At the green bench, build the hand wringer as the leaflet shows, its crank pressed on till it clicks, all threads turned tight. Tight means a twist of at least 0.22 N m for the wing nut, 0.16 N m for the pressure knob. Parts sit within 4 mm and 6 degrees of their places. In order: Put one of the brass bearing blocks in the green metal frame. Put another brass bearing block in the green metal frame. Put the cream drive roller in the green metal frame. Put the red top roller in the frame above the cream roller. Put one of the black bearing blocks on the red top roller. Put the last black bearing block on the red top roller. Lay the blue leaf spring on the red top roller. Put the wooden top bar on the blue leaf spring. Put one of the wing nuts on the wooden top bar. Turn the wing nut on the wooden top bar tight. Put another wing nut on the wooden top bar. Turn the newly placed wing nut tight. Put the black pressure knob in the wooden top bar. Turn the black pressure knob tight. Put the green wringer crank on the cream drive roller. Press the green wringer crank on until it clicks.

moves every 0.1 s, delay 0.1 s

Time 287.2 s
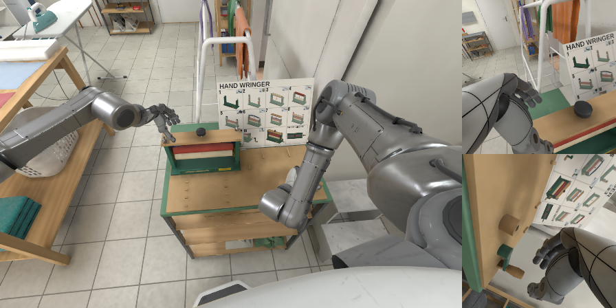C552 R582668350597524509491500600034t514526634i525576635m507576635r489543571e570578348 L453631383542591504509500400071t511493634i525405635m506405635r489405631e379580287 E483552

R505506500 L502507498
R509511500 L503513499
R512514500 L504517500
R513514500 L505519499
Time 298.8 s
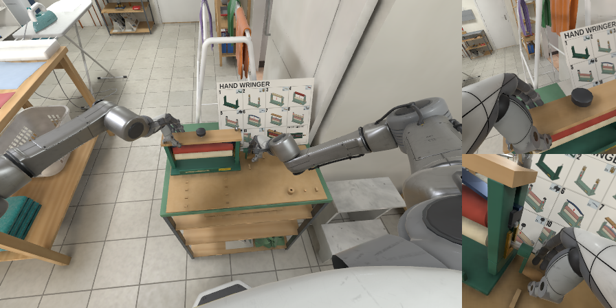C552 R527678389472596501489496599029t515528634i526573635m506573635r489544571e609580332 L455642383542591504509500400050t513483634i525416635m507416635r489416632e382585287 E483552

R506483503498498507500 Lt499474494
R503487503496496512500 Lt499474495
R501491504495495516500 Lt499474495
R500494504495494518500 Lt499474495
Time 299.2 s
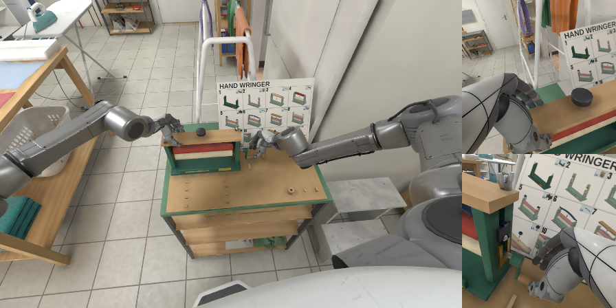C552 R528672391458591495484498599029t515528634i526573635m506573635r489544571e615579328 L455642383542591504509500400050t513483634i525416635m507416635r489416632e382585287 E483552

R500495505495494518500 Lt499474494
R500496505495494519500 Lt499474494
R499496505495494519500 Lt499474494
R499496504495495519500 Lt499474495
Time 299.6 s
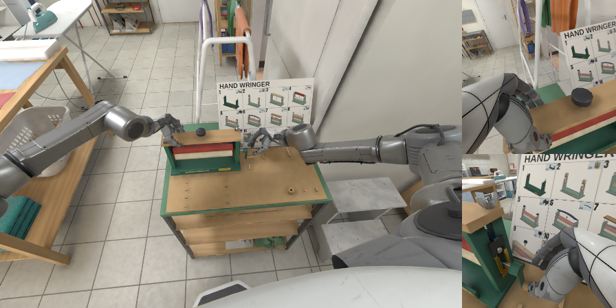C552 R527671393440579485476501597029t515528634i526573635m506573635r489544571e617588321 L455642383542591504509500400050t513483634i525416635m507416635r489416632e382585287 E483552

R498496504495495519500 Lt499474495
R498497504495495518500 Lt499474495
R496497504495495516500 Lt499474494
R494496503496496513500 Lt499474494
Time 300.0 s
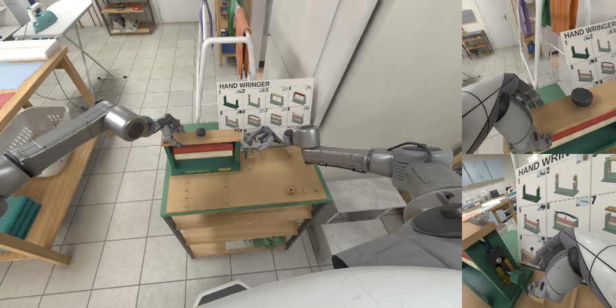C552 R526669395424560474469501595029t515528634i526573635m506573635r489544571e614600317 L455642383542591504509500400050t513483634i525416635m507416635r489416632e382585287 E483552

R492497501498498509500 Lt499474494
R491498500499499505500 Lt499474495m499508499
R490499498 Lt499474495
R491498498 Lt499474495
